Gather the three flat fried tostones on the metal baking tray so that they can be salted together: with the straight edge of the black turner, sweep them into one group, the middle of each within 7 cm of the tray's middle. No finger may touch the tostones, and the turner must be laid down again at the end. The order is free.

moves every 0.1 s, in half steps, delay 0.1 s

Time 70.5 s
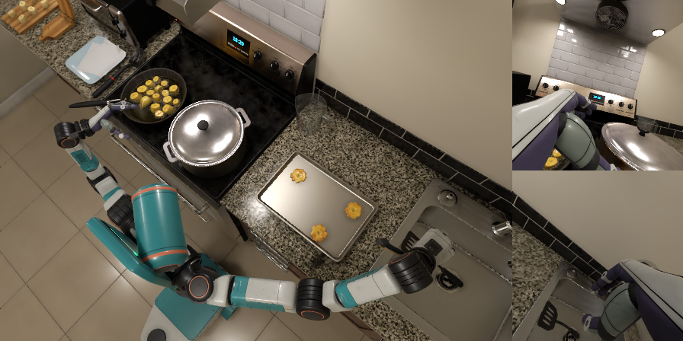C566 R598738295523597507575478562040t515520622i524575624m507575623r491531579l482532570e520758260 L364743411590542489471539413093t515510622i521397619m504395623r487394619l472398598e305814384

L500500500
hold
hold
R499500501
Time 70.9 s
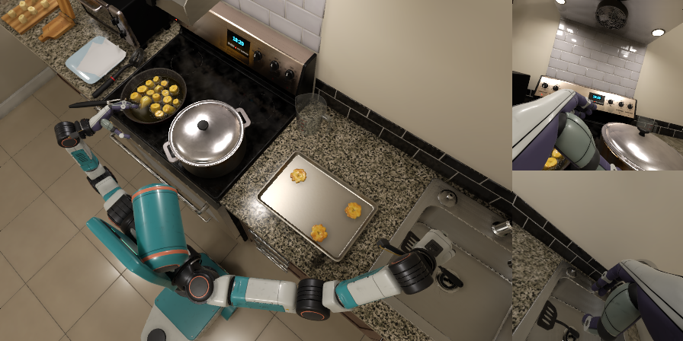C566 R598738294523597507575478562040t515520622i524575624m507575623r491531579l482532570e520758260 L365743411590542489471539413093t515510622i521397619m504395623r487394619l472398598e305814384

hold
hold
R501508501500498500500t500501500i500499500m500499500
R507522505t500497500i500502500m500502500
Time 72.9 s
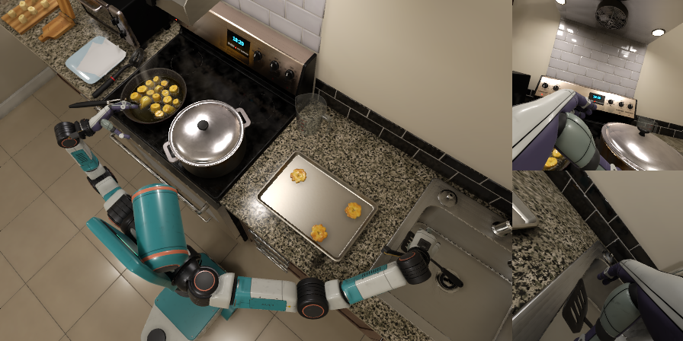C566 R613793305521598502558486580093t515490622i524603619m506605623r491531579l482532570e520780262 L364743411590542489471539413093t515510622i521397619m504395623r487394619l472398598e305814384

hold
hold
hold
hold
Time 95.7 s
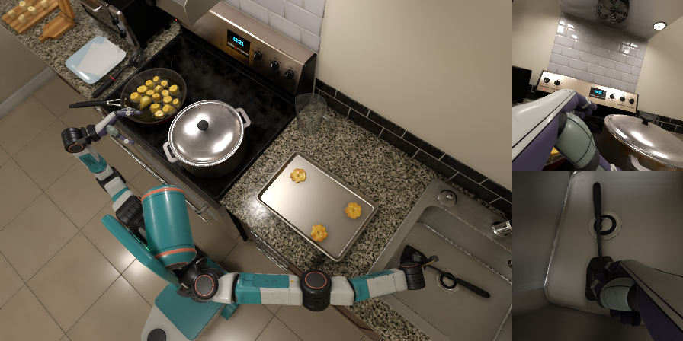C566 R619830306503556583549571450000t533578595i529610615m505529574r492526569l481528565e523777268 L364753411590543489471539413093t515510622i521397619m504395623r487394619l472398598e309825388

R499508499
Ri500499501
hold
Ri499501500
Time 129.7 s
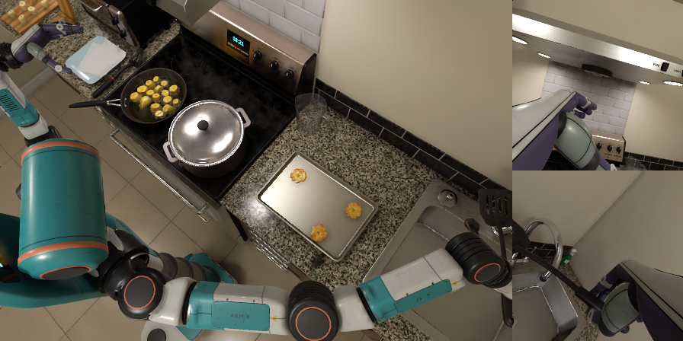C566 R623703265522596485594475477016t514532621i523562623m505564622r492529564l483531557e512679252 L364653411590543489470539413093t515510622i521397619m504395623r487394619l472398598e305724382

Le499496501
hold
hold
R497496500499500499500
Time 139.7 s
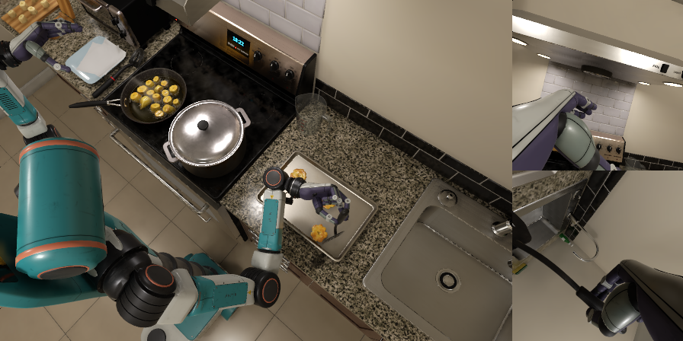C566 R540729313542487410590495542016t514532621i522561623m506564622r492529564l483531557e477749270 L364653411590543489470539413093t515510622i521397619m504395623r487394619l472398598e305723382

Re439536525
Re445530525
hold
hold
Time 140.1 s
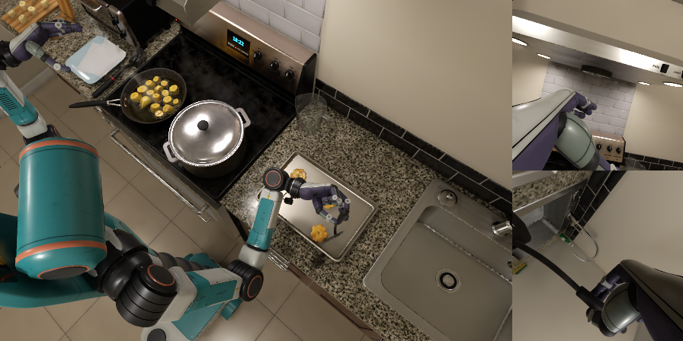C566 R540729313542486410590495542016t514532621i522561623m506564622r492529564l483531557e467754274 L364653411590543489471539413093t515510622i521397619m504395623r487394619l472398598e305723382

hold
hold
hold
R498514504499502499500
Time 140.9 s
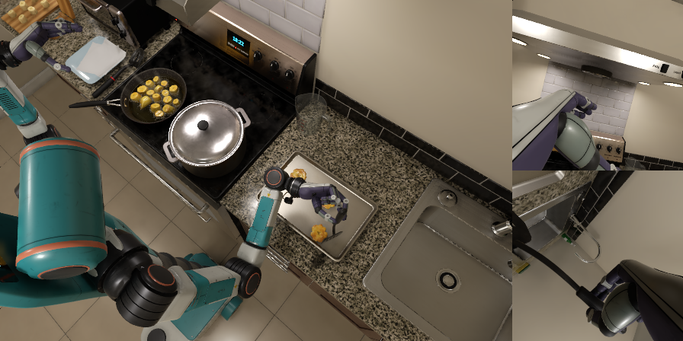C566 R539735315539485409592496540016t514532621i522561623m506564622r492529564l483531557e466755276 L364653411590543489471539413093t515510622i521397619m504395623r487394619l472398598e305723382

R499518501
R495512507500502500500
R491504516500506500500
R487498522500510500500t505524490i499485495m500493497
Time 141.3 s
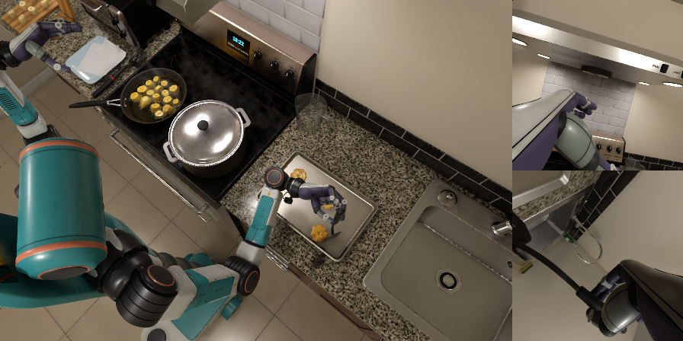C566 R538738317537485408593496538016t514532621i522561623m506564622r492529564l483531557e465755279 L364653411590543489471539413093t515510622i521397619m504395623r487394619l472398598e305723382

R489498523500510500500
R487500525500512500500
R486498529500514500500
R484498530501516501500
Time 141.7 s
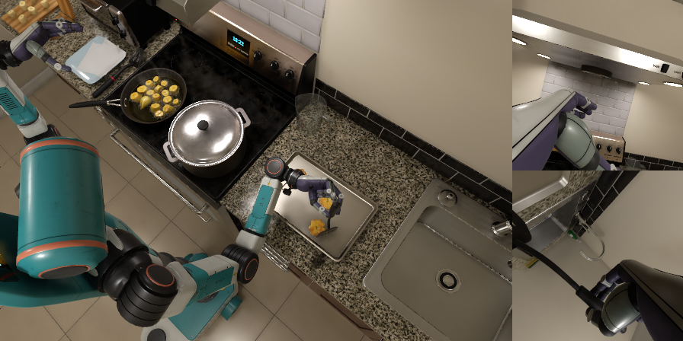C566 R535738322528485405596496529016t515532621i523562623m506564622r492529564l483531557e464752288 L365653411590543489470539413093t515510622i521397619m504395623r487394619l472398598e305723382

R485498532500518500500
R487498536500516500500
R489498536500514500500
R490498531501512501500
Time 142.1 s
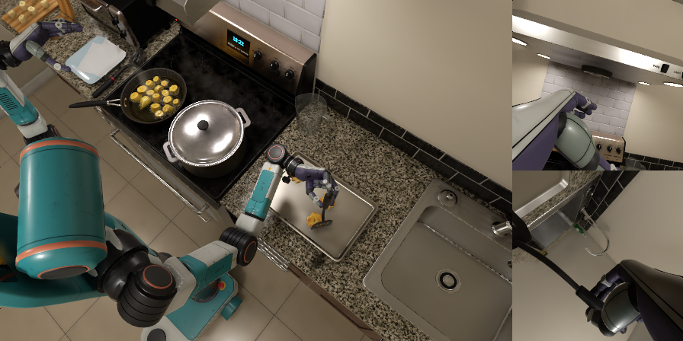C566 R532738330516485402599496517016t515532621i523562623m506564622r492529564l483531557e464746301 L364653411590543489471539413093t515510622i521397619m504395623r487394619l472398598e305723382

R490498528501512501500
R493500525500510500500
R496498520500508500500
R497482505
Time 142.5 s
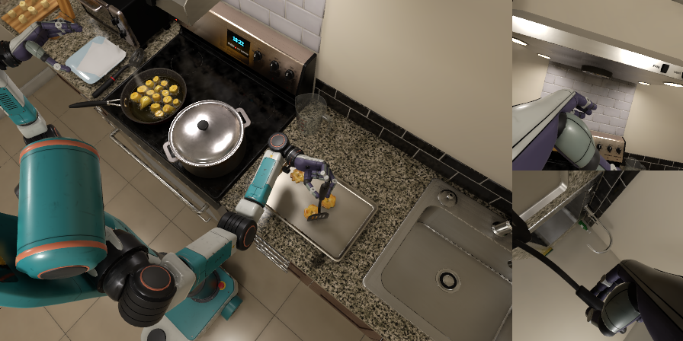C566 R530738336508484402600496509016t515532621i523562623m506564622r492529564l483531557e465739310 L364653411590543489471539413093t515510622i521397619m504395623r487394619l472398598e305723382

R497462497
R493456504503494500500
R485458522503488500500
R475474547504482502500
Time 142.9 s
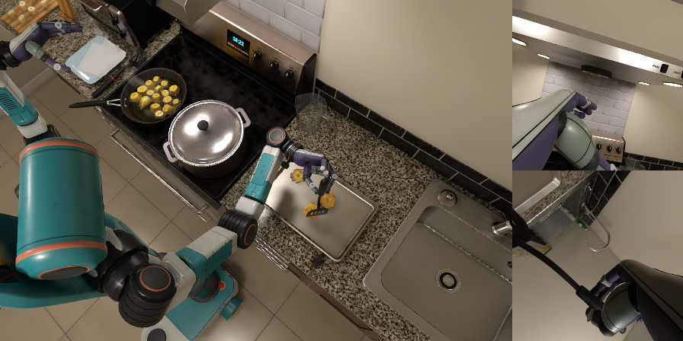C566 R528729338512486402599496513016t515532621i523562623m506564622r492529564l483531557e464740309 L365653411590543489470539413093t515510622i521397619m504395623r487394619l472398598e305723382

R469490565507478502500e489488521
R469498570507476502500e502482520
R470500569505476503500e503480519
R470500569505476503500e500478521
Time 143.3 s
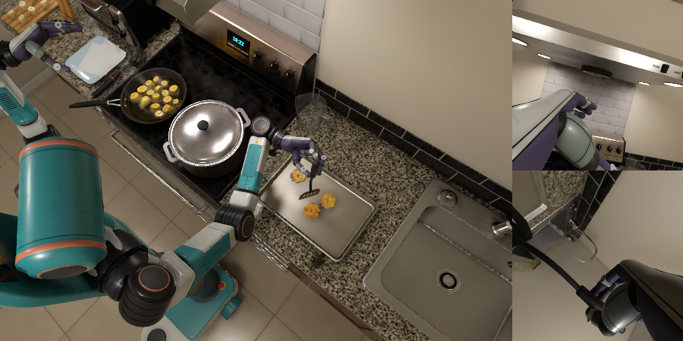C566 R522729353530491405595497530016t515532621i523562623m506564622r492529564l483531557e463736314 L364653411590543489471539413093t515510622i521397619m504395623r487394619l472398598e305723382

R472498571507476502500e498476525
R472500571507476502500e498474525
R472500568507476502500e498472525
R474498564507476502500e496474525
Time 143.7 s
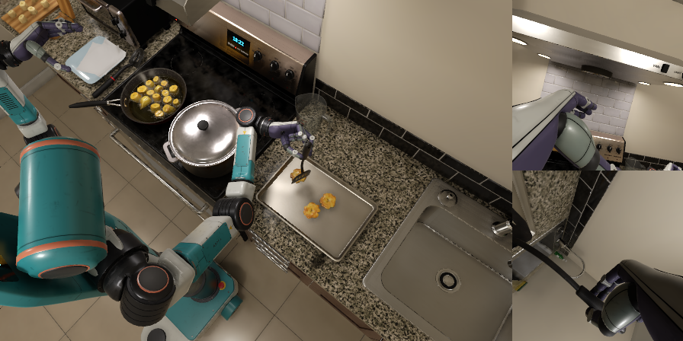C566 R517729369547496412588497547016t515532621i523562623m506564622r492529564l483531557e463730320 L365653412590543489471539413093t515510622i521397619m504395623r487394619l472398598e305723382

R474498558507478502500e496474525
R483500544505484503500e497478518 L500500500
R496500525503492503500e501486510 L504500502
R499500508
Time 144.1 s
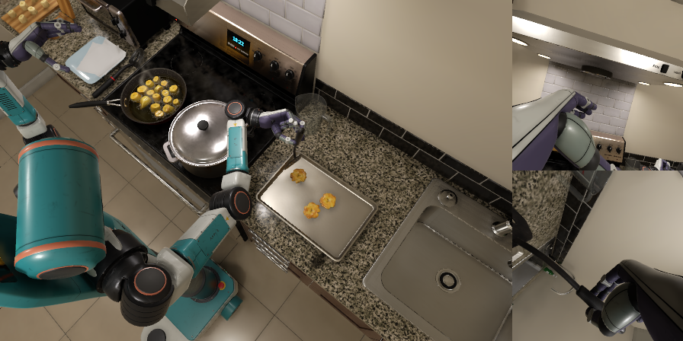C566 R513729379557500418582496557016t515532621i523562623m506564622r492529564l483531557e462726324 L364653412590543489470539413093t515510622i521397619m504395623r487394619l472398598e305723381

L500498497
hold
hold
R499498499500498500500
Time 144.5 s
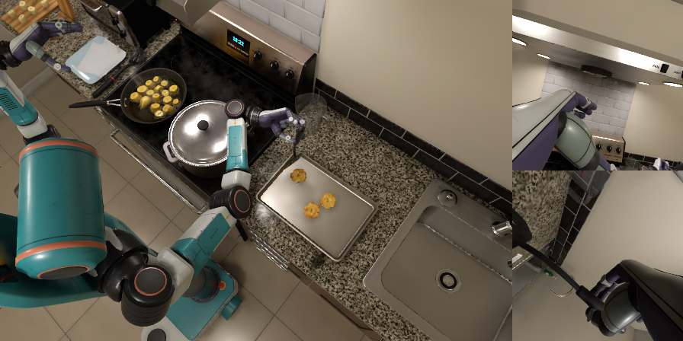C566 R513729380557500418582496557016t515532621i523562623m506564622r492529564l483531557e462726324 L365653411590543489470539413093t515510622i521397619m504395623r487394619l472398598e305723382

R499498499
R500506500499502499500
R501520501497508500500e492482518
R500528503497508500500e489478521
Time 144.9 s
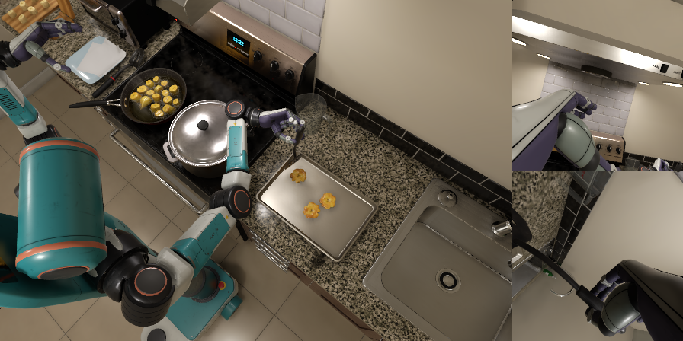C566 R513731380556499417583497556016t515532621i523562623m506564622r492529564l483531557e461724326 L364653411590543489471539413093t515510622i521397619m504395623r487394619l472398598e305723382

R501526501499506499500e488482516
R500524497e491492514
R500520497500502500500e493494507
R503514495e503500500
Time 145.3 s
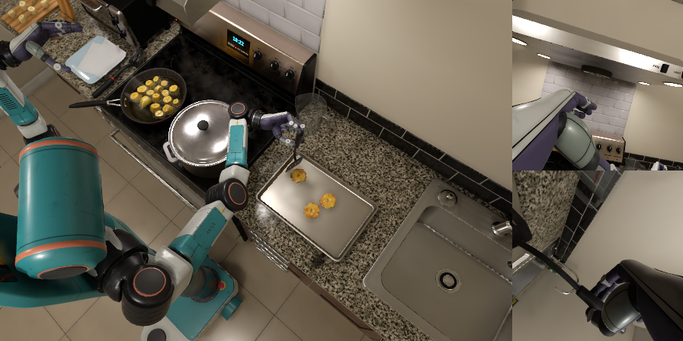C566 R513737380553497415585497553016t515532621i523562623m506564622r492529564l483531557e459722328 L364653411590543489471539413093t515510622i521397619m504395623r487394619l472398598e305723382

R508506488e516506488
R512500481e527510482
R514498477500502500500e528508480
R514500477
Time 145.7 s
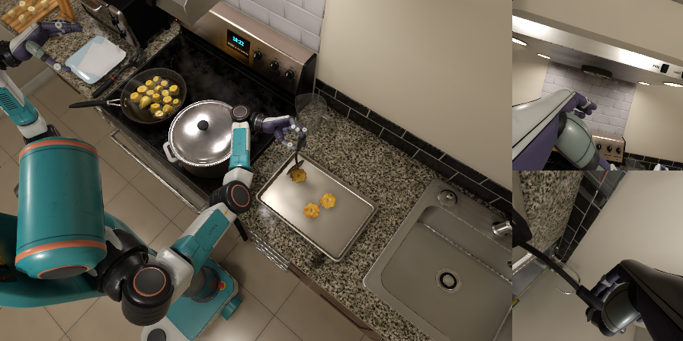C566 R516738376552497415585497552016t515532621i523562623m506564622r492529564l483531557e464723325 L364653411590543489470539413093t515510622i521397619m504395623r487394619l472398598e305723382

R513500478500502500500
R516498475
R517498471500504500500
R517498468
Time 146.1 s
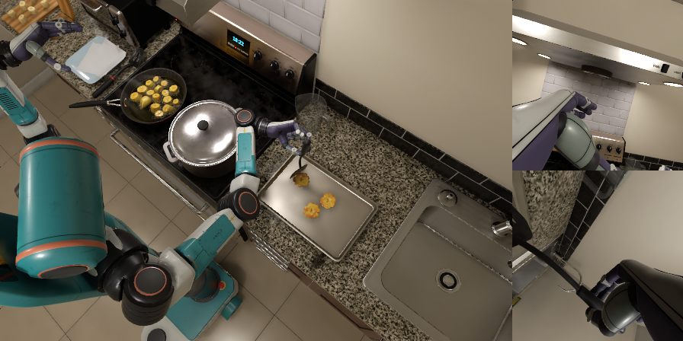C566 R519738371551498414586497551016t515532621i523562623m506564622r492529564l483531557e469726320 L365653412590543489470539413093t515510622i521397619m504395623r487394619l472398598e305723382

R517498468500504500500
R519498467
R519500470500502500500e516516473
R519500473500502500500e508518476
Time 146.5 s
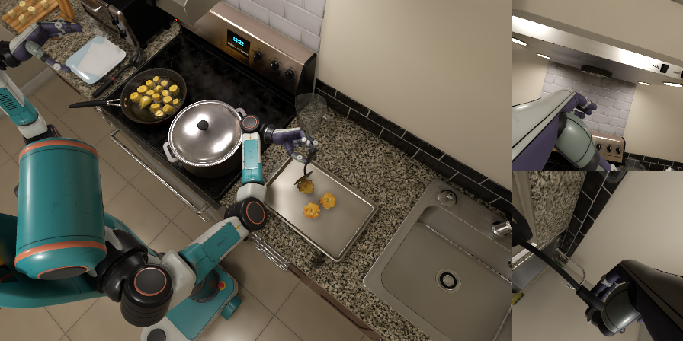C566 R523738364549498413587497549016t515532621i523562623m506564622r492529564l483531557e473729313 L365653411590543489470539413093t515510622i521397619m504395623r487394619l472398598e305723382

R514498474
R513498475499502499500
R514498477499504499500
R509490484e506506486
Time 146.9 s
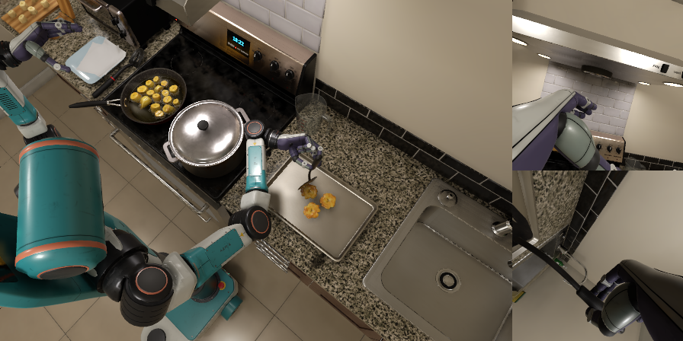C566 R526738359547497412588497548016t515532621i523562623m506564622r492529564l483531557e476731309 L364653411590543489471539413093t515510622i521397619m504395623r487394619l472398598e305723382

R500470494e502504496
R496452501501500501500e501498499
R499440499504498504500e504496499
R507446478511498509500e513506478
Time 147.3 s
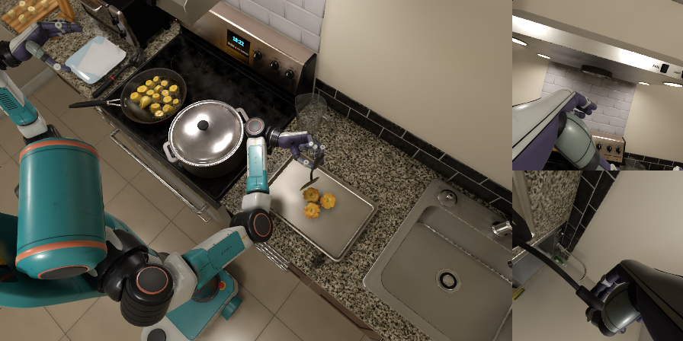C566 R526729358548499412588497548016t515532621i523562623m506564622r492529564l483531557e477731308 L364653411590543489470539413093t515510622i521397619m504395623r487394619l472398598e305723382

R519466446519496515500e521522452
R527486425524494521500e512538436
R529498421527494521500e494548436
R527508422527494521500e481550442
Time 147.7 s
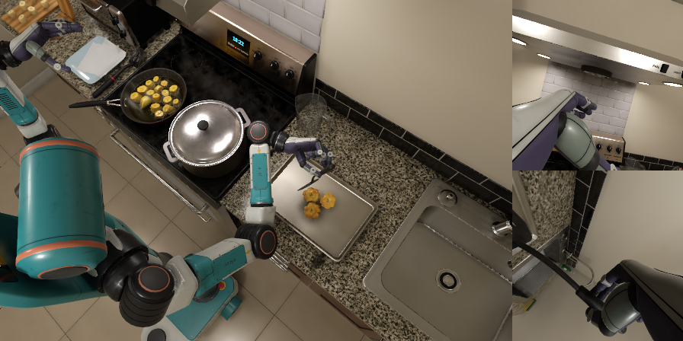C566 R532725344550522416586501551016t515532621i523562623m506564622r492529564l483531557e478738296 L365653411590543489470539413093t515510622i521397619m504395623r487394619l472398598e305723382

R527514425527494521500e472550450
R528518427527494521500e463546461
R527524428527494521500e461540465
R527530431527494521500e474532462
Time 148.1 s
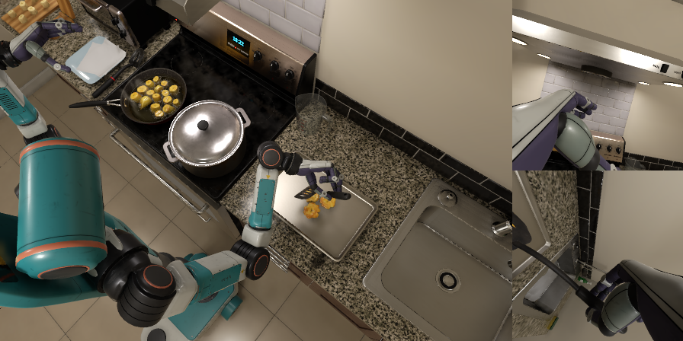C566 R538730328548547426583504556016t515532621i523562623m506564622r492529564l483531557e471749286 L364653411590543489470539413093t515510622i521397619m504395623r487394619l472398598e305723382

R525534432527494521500e484524455
R521538436528494523500
R516540440528494523500
R511546443526494523500
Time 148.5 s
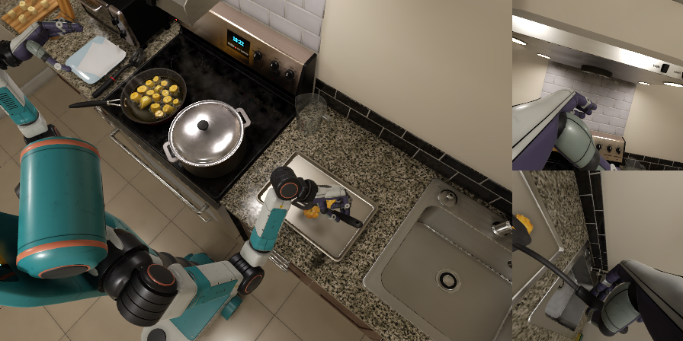C566 R542740315541570441579506561016t515532622i523562623m506564622r492529564l483531557e467754276 L364653411590543489471539413093t515510622i521397619m504395623r487394619l472398598e305723381

R506550447527494521500
R500556452528494523500 L501500501
R494560454528494523500 L501500501
R483564456527494524500e465520451 L500498500
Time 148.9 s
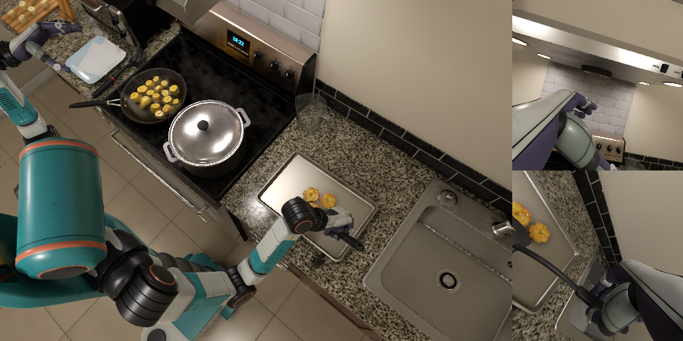C566 R542753304530586459575505566016t515532622i523562623m506564622r492529564l483531557e460758268 L364653411590543489470539413093t515510622i521397619m504395623r487394619l472398598e305723381

R473570460527494524500e459518445
R464574465527494521500e454516434
R452576473527494521500e445516432
R440576478527494521500e437512435 L497500497
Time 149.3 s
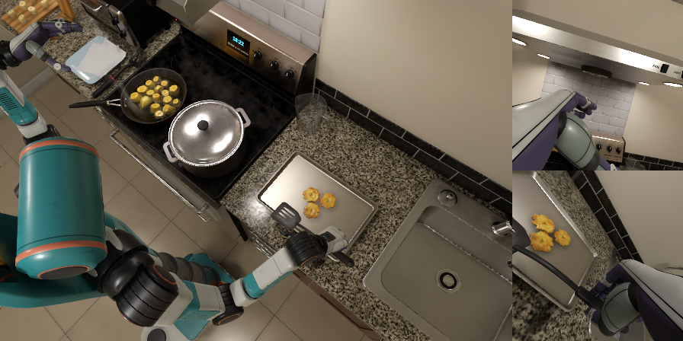C566 R534770297516597479570504571016t515532622i523562623m506564622r492529564l483531557e450762254 L365653411590543489470539413093t515510622i521397619m504395623r487394619l472398598e305723382

R433574482524494521500e435506430
R437562486519496515500e443500433
R450546491513496512500e457494442
R466528495509498508500e475494460
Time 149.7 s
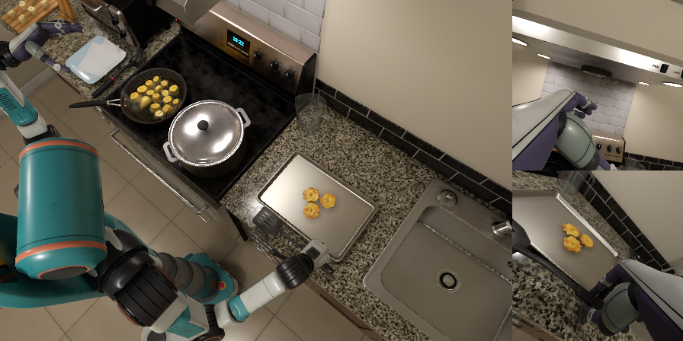C566 R520784295504600494567501574016t515532622i523562623m506564622r492529564l483531557e438762240 L364653411590543489470539413093t515510622i521397619m504395623r487394619l472398598e305723382

R485512498 L501500501
Rt505524490i498484495m499493498
hold
hold
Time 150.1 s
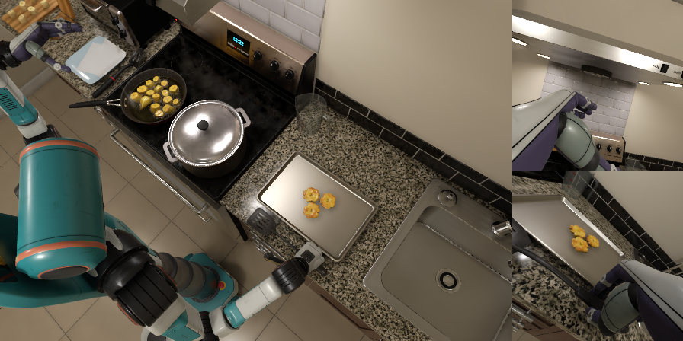C566 R518785295503600496567501574016t515532622i524562623m506564622r492529564l483531557e436762237 L364653411590543489470539413093t515510622i521397619m504395623r487394619l472398598e305723382

hold
hold
R501500499
hold
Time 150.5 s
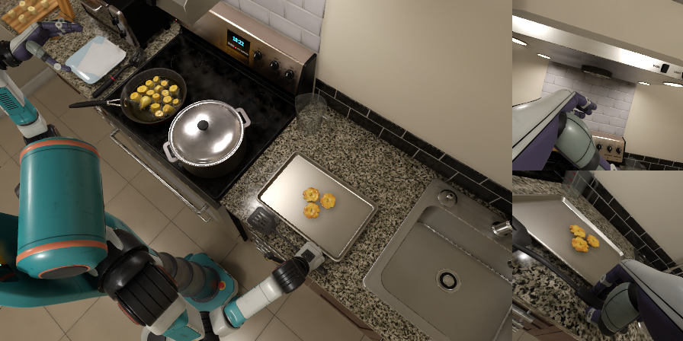C566 R518786295503600496568501574016t515532622i524562623m506564622r492529564l483531557e436762237 L365653412590543489470539413093t515510622i521397619m504395623r487394619l472398598e305723382

R500498497
hold
hold
R501514501501498501500
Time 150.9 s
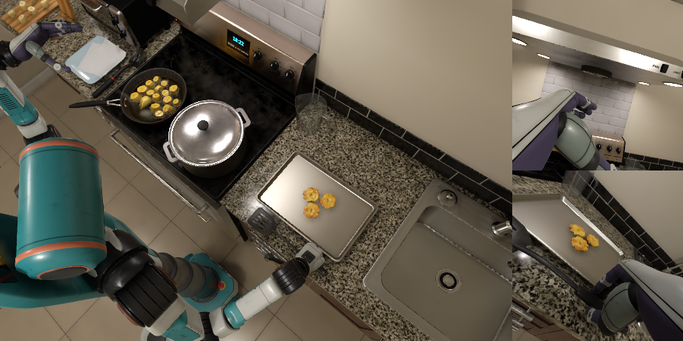C566 R519785294503600496567501574016t515532622i524562623m506564622r492529564l483531557e436762237 L365653411590543489470539413093t515510622i521397619m504395623r487394619l472398598e305723382

R501530501501496501500
R500536500
R501536499501498501500
R500528497
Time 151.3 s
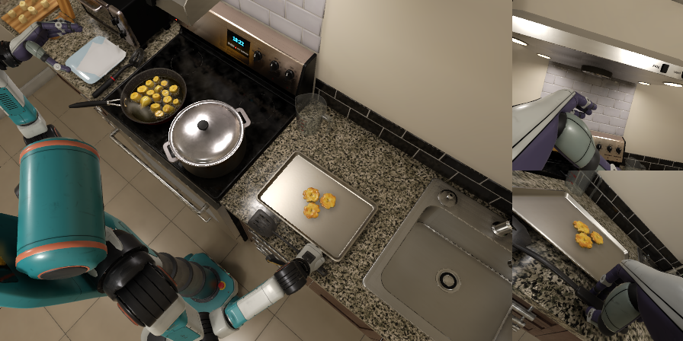C566 R519793295502600497566501575016t515532622i524562623m506564622r492529564l483531557e435762237 L364653411590543489471539413093t515510622i521397619m504395623r487394619l472398598e305723382

R500516497
R500508500
hold
hold
